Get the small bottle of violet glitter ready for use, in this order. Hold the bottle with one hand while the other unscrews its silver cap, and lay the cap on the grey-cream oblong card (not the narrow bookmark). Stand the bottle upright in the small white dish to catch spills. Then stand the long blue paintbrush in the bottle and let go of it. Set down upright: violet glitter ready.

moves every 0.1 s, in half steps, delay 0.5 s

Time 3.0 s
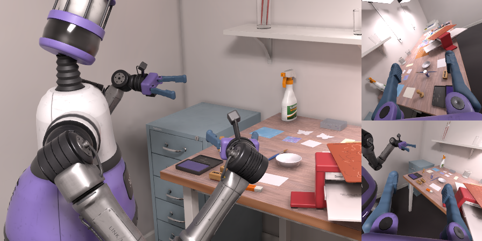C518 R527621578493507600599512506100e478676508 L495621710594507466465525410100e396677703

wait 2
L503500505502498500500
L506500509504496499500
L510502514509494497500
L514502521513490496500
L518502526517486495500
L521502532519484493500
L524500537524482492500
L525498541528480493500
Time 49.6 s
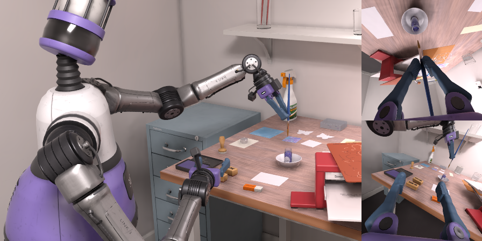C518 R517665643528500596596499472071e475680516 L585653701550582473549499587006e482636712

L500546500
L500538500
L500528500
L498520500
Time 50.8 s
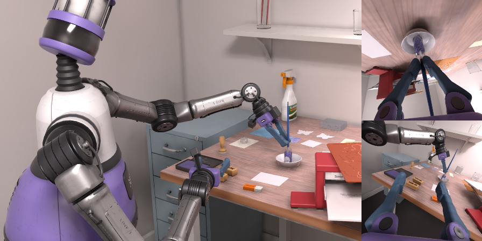C518 R517665643528500596596499472071e475680516 L585676701553580473549498587006e477647711

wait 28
L502504500500500500539
hold
hold
L500500500
hold
hold
L498500502
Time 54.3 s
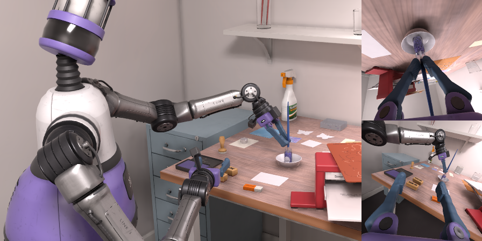C518 R517665643528500596596499472071e475680516 L585676701553580472549498587008e477647711

L489498506
L478494510500500500506
L462488520
L451480526500500500511
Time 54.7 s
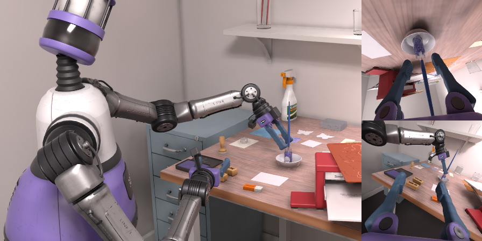C518 R517665643528500596596499472071e475680516 L585676701553580472549498587045e477647711

L444472528
L446470527500500502503
L455472522
L466478518
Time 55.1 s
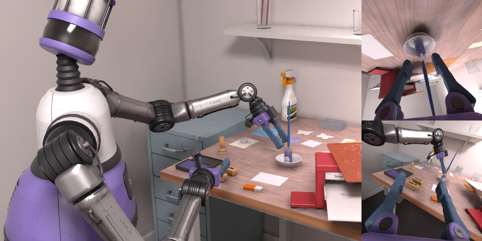C518 R517665643528500596596500472071e475680516 L581676703553580473549498587047e474648713

L477486512
L486490508
hold
hold
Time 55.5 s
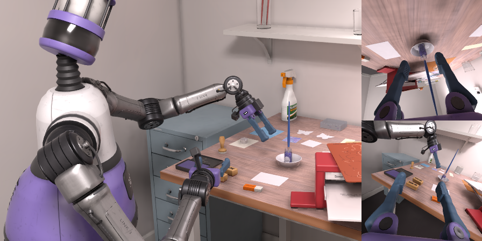C518 R517665643528500596596499472071e475680516 L569669709553581473548498588059e464648722

hold
hold
hold
L500500500
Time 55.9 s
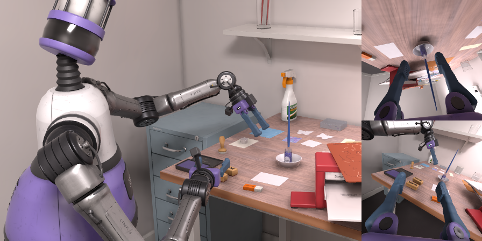C518 R517665643528500596596499472071e475680516 L565666712553581473548498587059e459646726

hold
hold
hold
hold
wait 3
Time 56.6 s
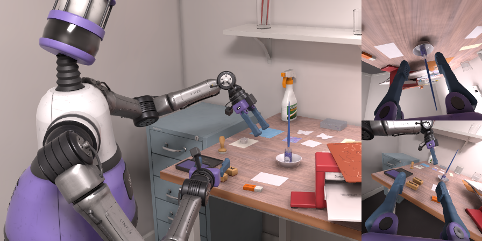C518 R517665643528500596596499472071e475680516 L565666712552581473549498587059e459646726

hold
hold
hold
hold
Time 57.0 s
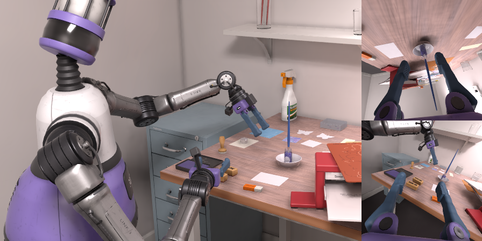C518 R517665643528500596596499472071e475680516 L565666712552581473549498587059e459646726

hold
hold
hold
hold
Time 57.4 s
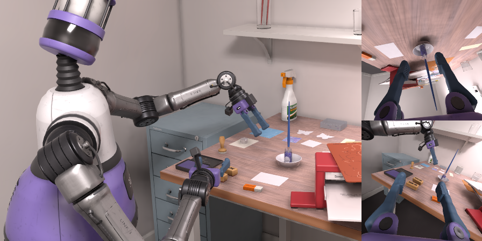C518 R517665643528500596596499472071e475680516 L565666712552581473548498587059e459646726

done
